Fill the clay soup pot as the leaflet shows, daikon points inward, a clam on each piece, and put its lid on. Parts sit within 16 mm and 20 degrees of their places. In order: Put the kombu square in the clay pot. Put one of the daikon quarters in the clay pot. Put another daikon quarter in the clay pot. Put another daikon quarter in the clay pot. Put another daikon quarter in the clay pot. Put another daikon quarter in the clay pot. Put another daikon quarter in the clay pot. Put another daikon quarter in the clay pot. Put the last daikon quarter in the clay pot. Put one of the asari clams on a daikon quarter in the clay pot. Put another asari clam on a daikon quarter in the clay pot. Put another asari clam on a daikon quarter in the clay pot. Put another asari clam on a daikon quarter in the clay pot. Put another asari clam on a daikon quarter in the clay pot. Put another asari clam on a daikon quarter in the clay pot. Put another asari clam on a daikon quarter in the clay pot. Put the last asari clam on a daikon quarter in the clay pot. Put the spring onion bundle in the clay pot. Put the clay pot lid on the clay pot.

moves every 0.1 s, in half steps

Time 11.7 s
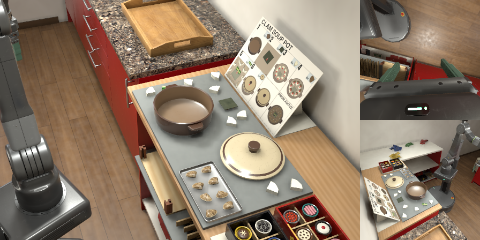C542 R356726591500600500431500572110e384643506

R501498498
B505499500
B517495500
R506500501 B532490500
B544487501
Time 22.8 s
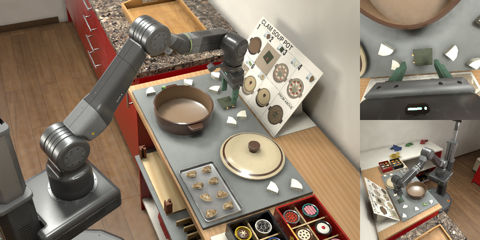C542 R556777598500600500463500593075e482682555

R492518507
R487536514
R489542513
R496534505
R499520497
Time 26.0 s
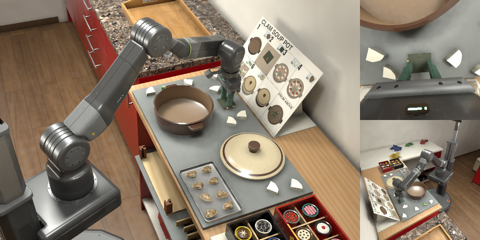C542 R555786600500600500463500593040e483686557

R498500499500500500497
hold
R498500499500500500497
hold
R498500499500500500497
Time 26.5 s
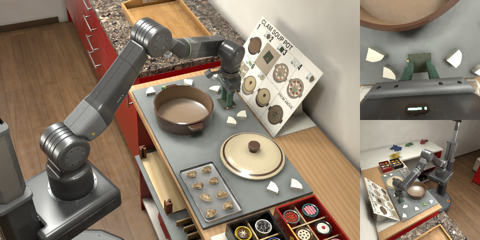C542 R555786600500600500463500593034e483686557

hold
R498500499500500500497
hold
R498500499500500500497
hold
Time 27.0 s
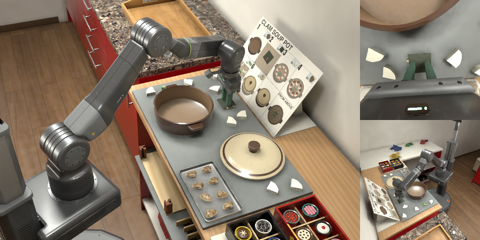C542 R555786600500600500462500593025e483686557

R498500499500500500497
hold
R498500499500500500497
hold
R498500499500500500497
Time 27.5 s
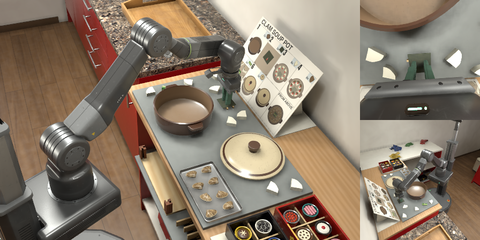C542 R555786600500600500462500593019e483686557

hold
R498500499500500500497
hold
R499500497500500500497
hold
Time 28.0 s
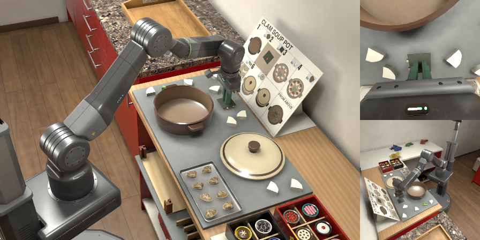C542 R555786600500600500462500593010e483686557

R499500497500500500497
hold
R498500499501500498497
hold
hold
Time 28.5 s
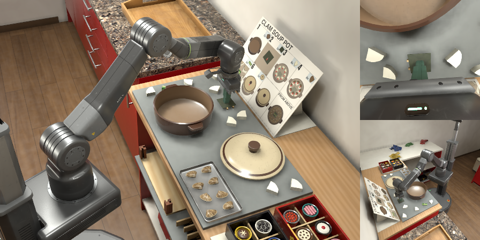C542 R555786600500600500462500593000e483685557

hold
hold
R500482500
R500466500500500500540
R498458499500500500540
R496464498500500500540
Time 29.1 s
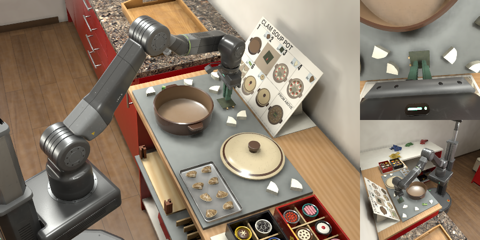C542 R555779600500600500462500593021e482684556

R498474499500500500540
R498486499500500500540
R500494500500500500524
hold
hold
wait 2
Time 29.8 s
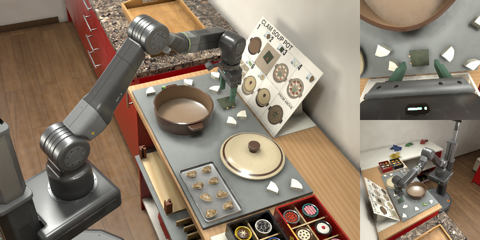C542 R555777600500600500462500593075e481682556

R499522497
R499542497
R499546497
R498534499
R496518498
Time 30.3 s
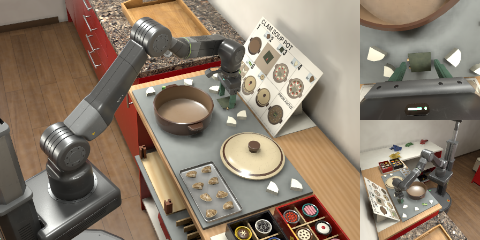C542 R555785600500600500462500593075e483686557

hold
hold
R500498500500500500497
R500498500500500500496
hold
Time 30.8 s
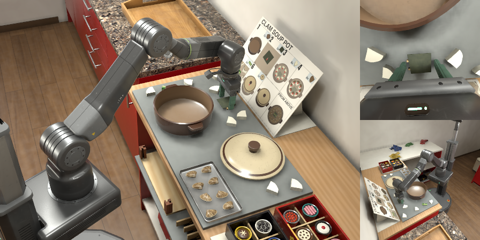C542 R555786600500600500462500593075e484686557

hold
R498498499500500500497
hold
R498498499500500500497
hold
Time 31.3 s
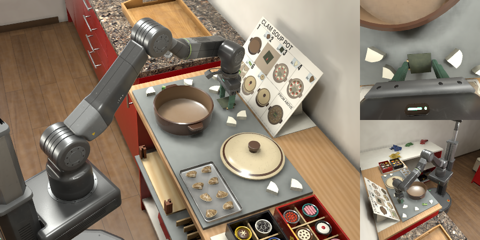C542 R555786600500600500462500593065e484686557

R499498497500500500497
hold
R498500499500500500497
hold
R498500499500500500497
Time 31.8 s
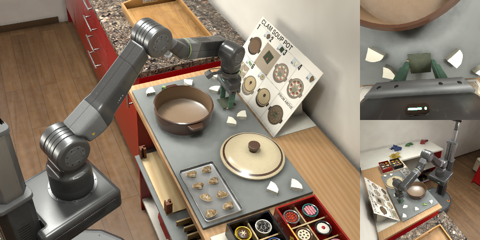C542 R555786600500600500462500593059e484686557

hold
hold
hold
R495464497501500498497
R487428494501500498496
R469402485500500500508
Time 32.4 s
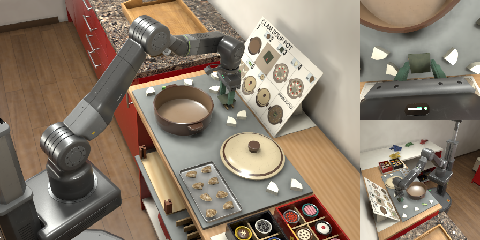C542 R554779600500600500462500593056e481682555

R448404474
R421428461500500500508
R402462450
R392498447
R394526448
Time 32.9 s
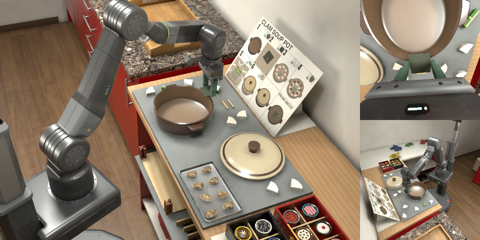C542 R533764589501600500462500593056e464662544

R401550452
R413562455
R433566465
R453562477
R475552488
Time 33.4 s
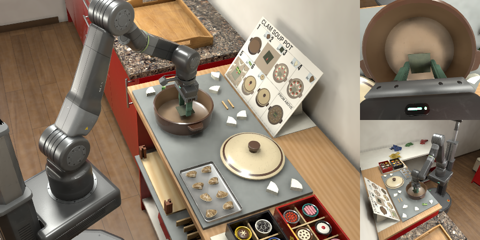C542 R512780578500600500462500593056e457657541

R491538496
R499520497
R499506497
hold
hold
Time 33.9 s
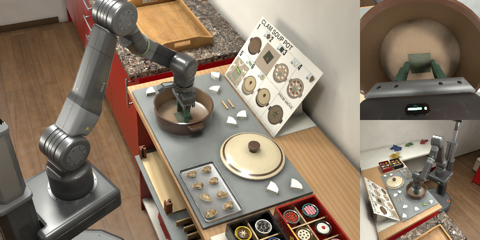C542 R511786578500600500462500593056e459659543

hold
hold
hold
hold
hold
R501498498500500500512
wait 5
R501464494500496500500
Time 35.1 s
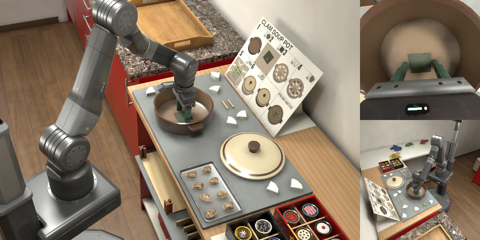C542 R512786578500600500462500593068e459659543

R507426486500490500497
R527408464500482500500
R544414442500472500500
R561432421500464500497
R571452410500460500500
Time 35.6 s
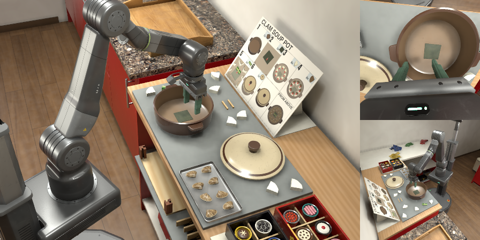C542 R521766566500600500444500583062e455652530

R576470404500454500497
R578484400498450499500
R579494398498448499497
R578500400498448499500
R578504400498446499497
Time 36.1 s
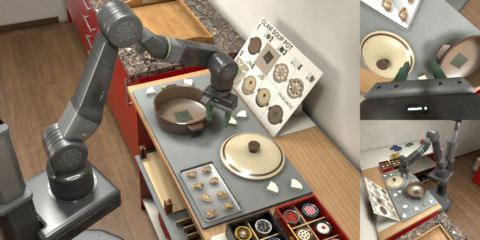C542 R543761540500600500413499550056e466654521

R578510400498446499500
R578514400500446500497
R577516402501448498500
R575520401499450497500
R574522403499454497500
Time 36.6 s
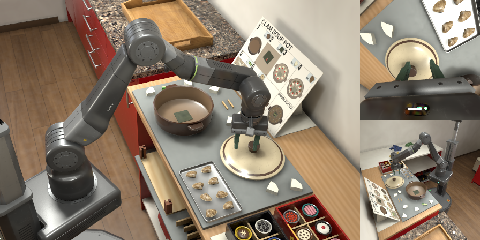C542 R565766513499600501400499503050e483663512

R575526406498458499500
R571528410498464499500
R558528422498472499500
R546526438499480497500
R527528464
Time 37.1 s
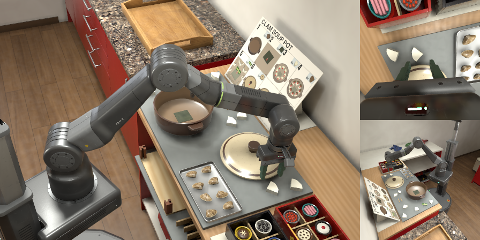C542 R583773491499600500404499473050e499677503

R509528487501496498500
R498518499
hold
R497498501
hold
hold
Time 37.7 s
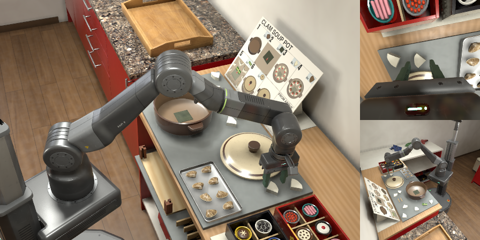C542 R584778489500600500404500471050e501679502

hold
hold
R496498503
hold
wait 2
R496518503
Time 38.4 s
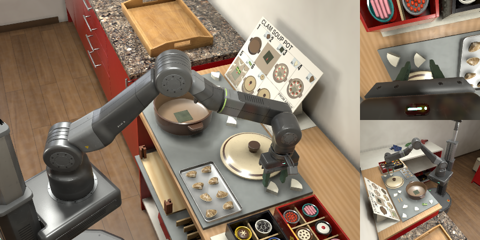C542 R584778490500600500404500471050e501679502

R496538507
R497542505
R497532501
R496516498
R497504501
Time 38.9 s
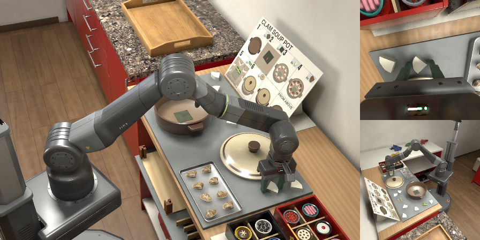C542 R584787491500600500404500471050e504683502

R497498501
R497498501500500500484
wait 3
R498498499500500500497
hold
hold
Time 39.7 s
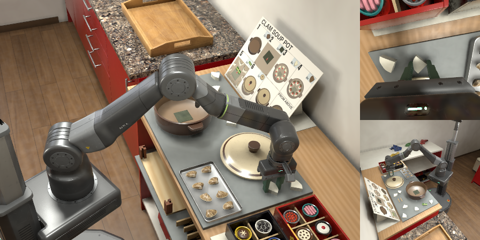C542 R584787490500600500404500471035e504683502

R496498500500500500496
R496498500500500500509
hold
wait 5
R492468512498500499508
R482438527498502499500
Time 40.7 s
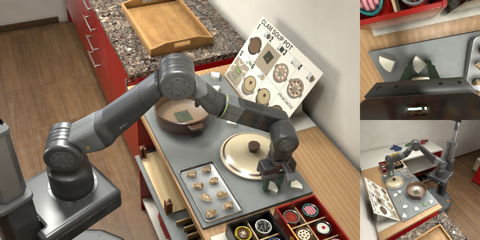C542 R583785491500600500404500471035e503681503

R463424553500504500500
R448430579502506501500
R437436596500508500500
R435444602500508500500
R432450602500510500500
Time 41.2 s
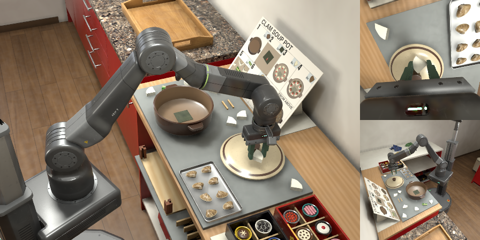C542 R570767512500600500403500477035e487666512

R432456602502512501500
R431460604502512501500
R430466606502510501500
R429472608500510500500
R429478608499512502500
